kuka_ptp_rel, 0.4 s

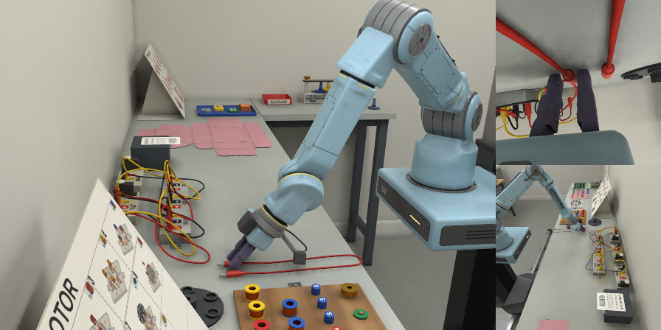R joints -43 54 -18 107 34 -16 9, 606 255 15, 62 2 -78, -3 100 0, 18. Torso joints 529. Base. Camera 711 1104 511, -14 -93 -33, -99 14 2

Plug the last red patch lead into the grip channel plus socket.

PTP_REL {A1 -0.04, A2 0.06, A3 0.00, A4 0.01, A5 0.05, A6 -0.06, A7 0.05}
GRIP(0.0)
